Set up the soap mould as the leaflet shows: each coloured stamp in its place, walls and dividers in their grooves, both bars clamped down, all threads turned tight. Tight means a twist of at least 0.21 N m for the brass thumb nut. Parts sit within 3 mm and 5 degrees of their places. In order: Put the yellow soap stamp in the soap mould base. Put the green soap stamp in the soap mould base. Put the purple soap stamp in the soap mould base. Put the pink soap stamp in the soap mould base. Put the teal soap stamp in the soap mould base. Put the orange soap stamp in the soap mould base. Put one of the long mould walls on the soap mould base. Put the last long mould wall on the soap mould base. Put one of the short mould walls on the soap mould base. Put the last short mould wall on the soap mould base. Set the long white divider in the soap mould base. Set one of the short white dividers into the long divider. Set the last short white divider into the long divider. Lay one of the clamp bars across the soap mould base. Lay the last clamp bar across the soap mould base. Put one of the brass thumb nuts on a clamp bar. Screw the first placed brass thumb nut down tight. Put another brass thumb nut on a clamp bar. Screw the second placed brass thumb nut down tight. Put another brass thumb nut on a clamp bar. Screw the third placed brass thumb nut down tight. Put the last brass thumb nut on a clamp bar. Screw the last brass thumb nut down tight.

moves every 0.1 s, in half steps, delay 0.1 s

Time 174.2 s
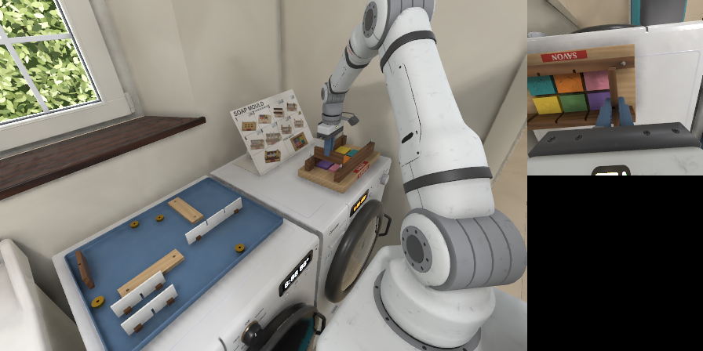C533 R556615458500600500432500427011e560505381

R499512502
R500512503
R500512500
R501512498
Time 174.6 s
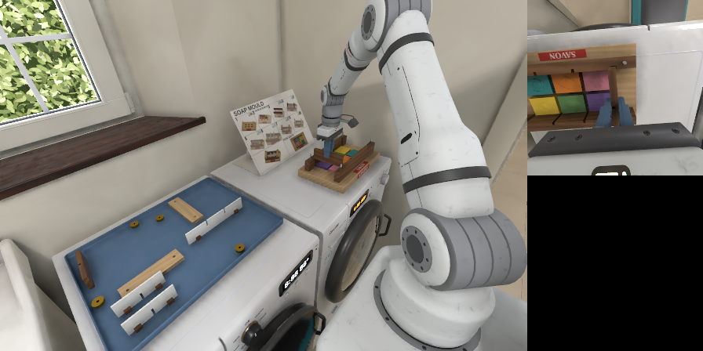C533 R556617458500600500433500426011e560506382

R500512500
hold
hold
hold
R500514500
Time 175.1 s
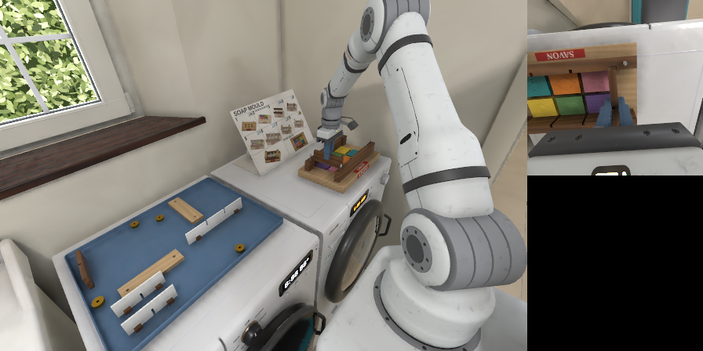C533 R556619458500600500432500426011e560507383

R501530498
R501542498
R502538501
R500528500
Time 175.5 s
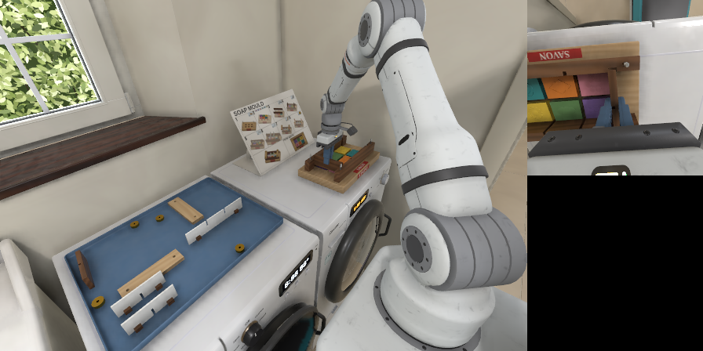C533 R556625458500600500432500426011e560509385

R500520500
hold
hold
R500504500500500500510
R500504500500500500509
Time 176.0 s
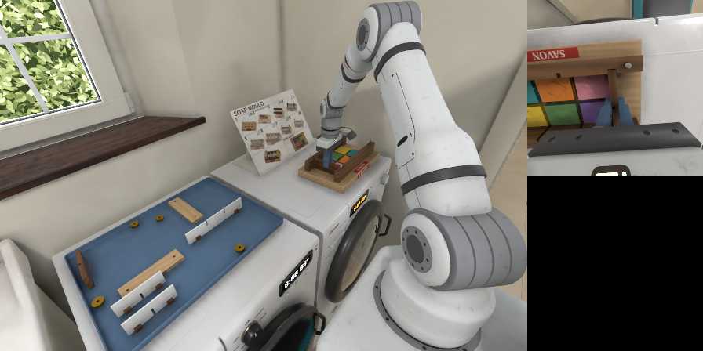C533 R556628458500600500432500426011e560511386

hold
hold
hold
hold
hold
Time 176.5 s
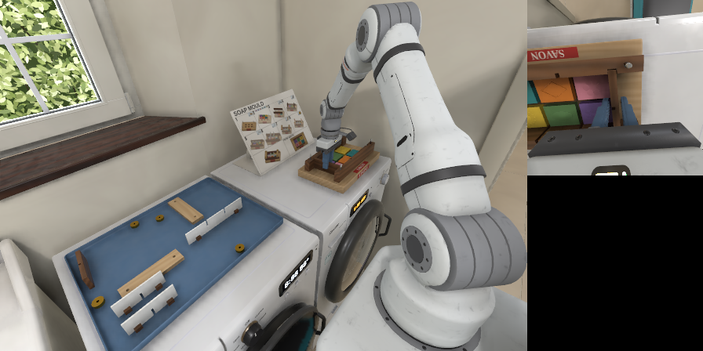C533 R556629458500600500432500426020e560511387

R500478500
R500454500
R497426497500498500500
R488418493500492500525
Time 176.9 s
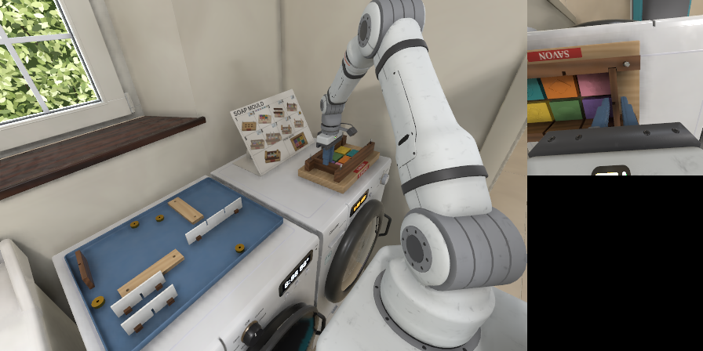C533 R556623458500600500432500426020e560509385

R464424481501482498500
R439442464501470498500
R415468449501460498500
R403490442503454500500
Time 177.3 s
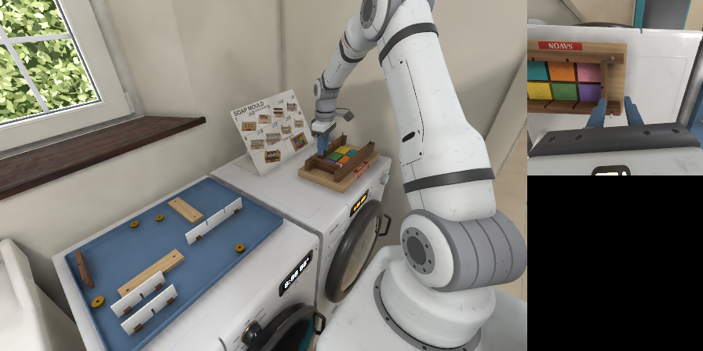C533 R547609453501600501444502417037e557501376

R397504440503450500500
R397504440503450500500
R397504440503450500500
R395504439503450500500
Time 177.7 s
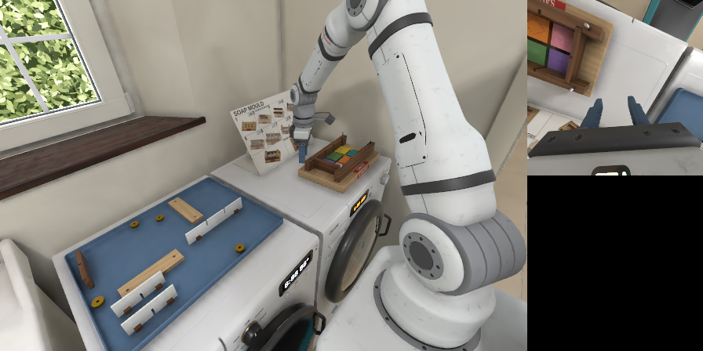C533 R526609441501600504476504403045e548496369

R395504439504450501500
R395504439504450501500
R397504440504450501500
R397504440503450503500
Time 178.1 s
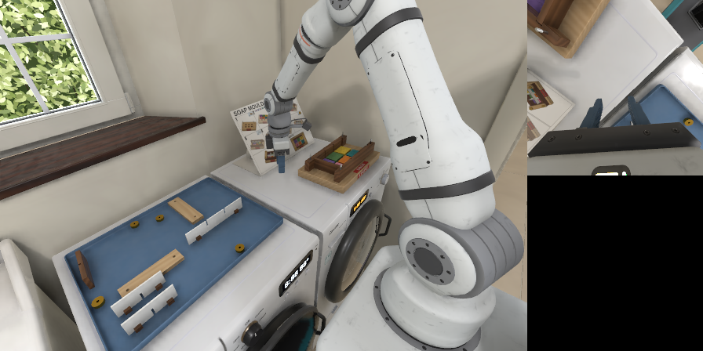C533 R505610429500600507511507401045e539493362

R394504440503450503500
R395504439503450503500
R395506439503452503500
R395506439502452504500
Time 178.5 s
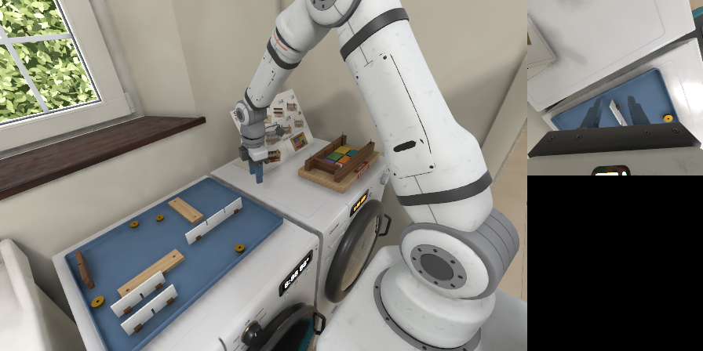C533 R483611417496599509545510411045e530493356

R394504440502450504500
R394502440502450504500
R394504437502450504500
R394506437502450504500
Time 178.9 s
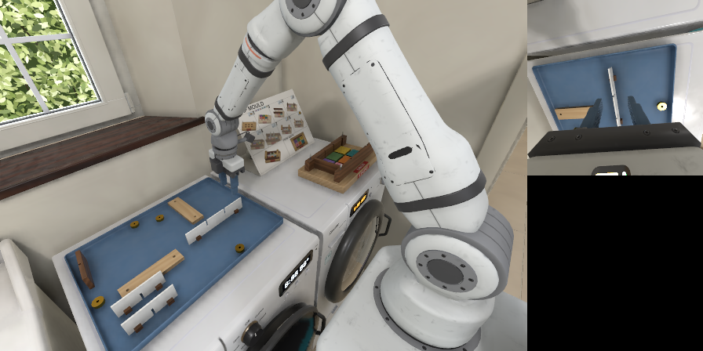C533 R462612405491599509572513432045e521495351

R394504437502450504500
R395504439502450504500
R395504439501450506500
R394506437499450504500
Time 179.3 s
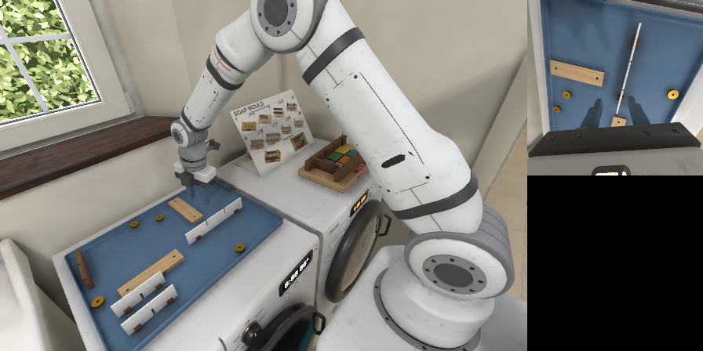C533 R440613392486599507591515461045e511499347

R394504437499450504500
R394504437501450506500
R395504436501450506500
R395504436498450506500
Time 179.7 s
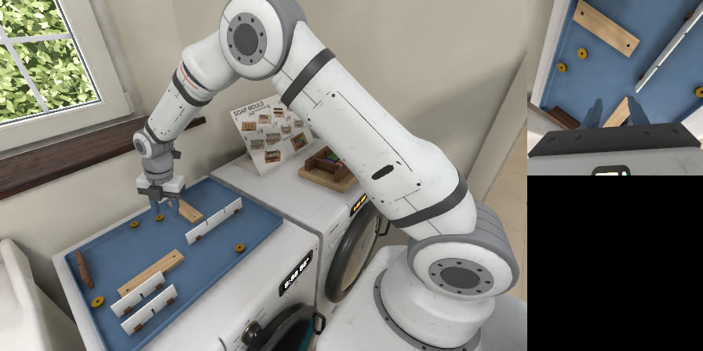C533 R419614379482598501598518495045e500506343

R395504436498450506500
R394504437498450506500
R395504436499450504500
R395506436499452504500
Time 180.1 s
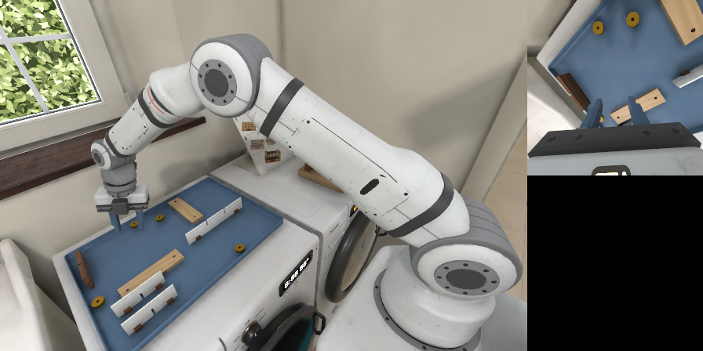C533 R397615366480598494593521529045e489517340

R398508438496452505500
R406510442496456505500
R422520453497462503500
R441530462499472504500
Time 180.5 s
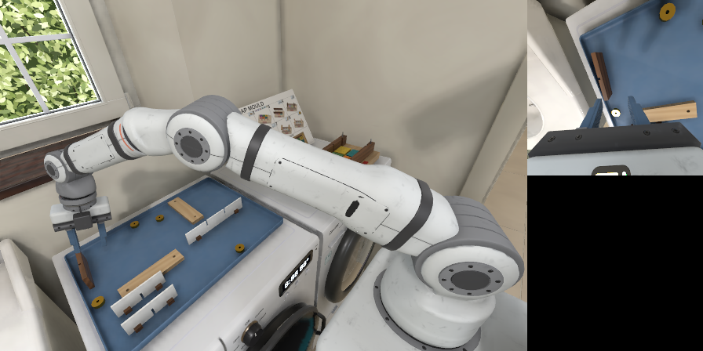C533 R377617354482597486579523557045e476537336

R467540481497484503500
R488540493499494502500
R497526500
R500508500
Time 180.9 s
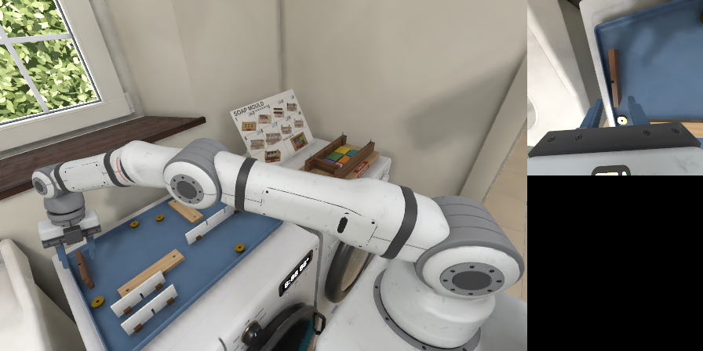C533 R371624351483597484572524565045e470554335

R500500500
hold
hold
R500516500
R499530502
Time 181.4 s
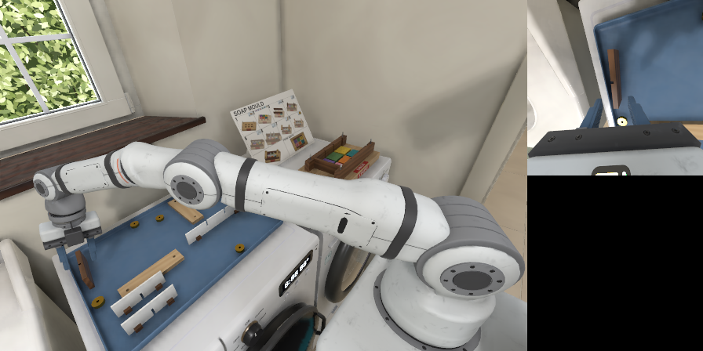C533 R371625351482597484572524565045e470554335

R500542500
R500540500
R501536498
R500528500
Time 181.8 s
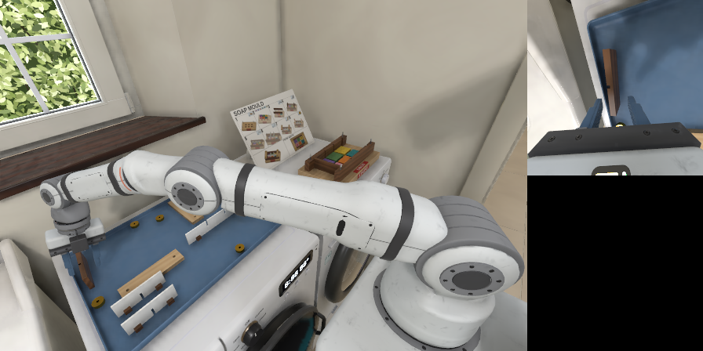C533 R371632351482597484572524565045e470558335

R500516500
hold
hold
R500498500500500500460
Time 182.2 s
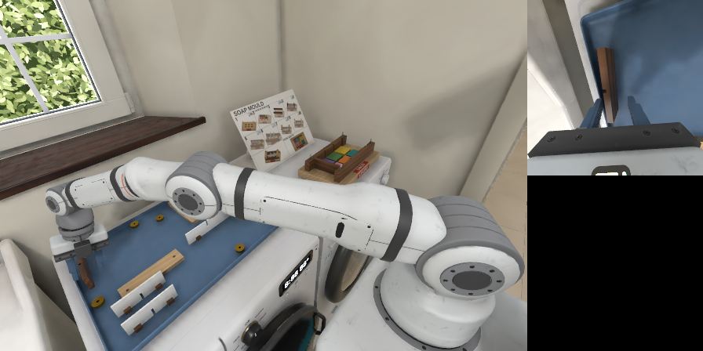C533 R371636351482597484572524565045e469560336

R500500500500500500460
R500500500500500500460
R500500500500500500461
hold
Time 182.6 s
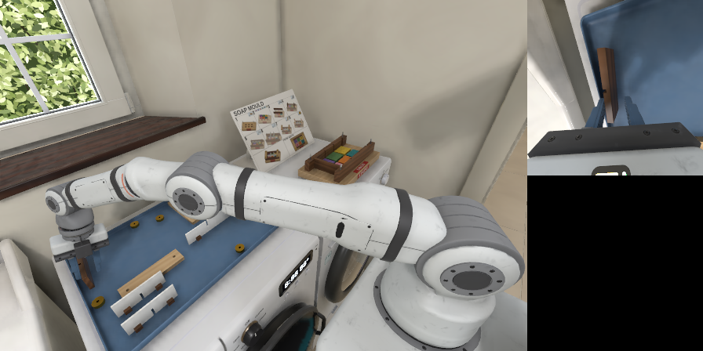C533 R371636351482597484572524565030e469560336

hold
hold
hold
hold
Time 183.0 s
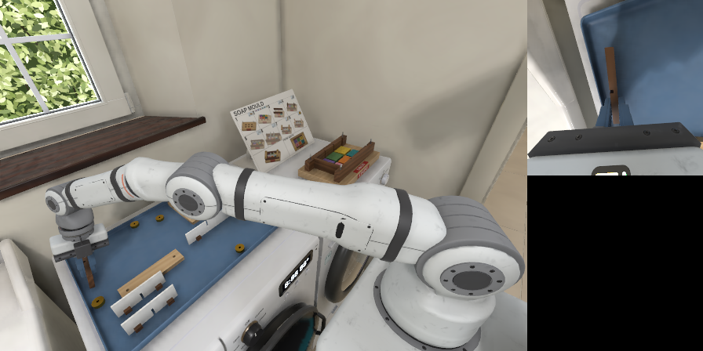C533 R371636351482597484572524565011e469560336

hold
R500478500
R503458503
R512438507
R526438516
R550446530501500498500
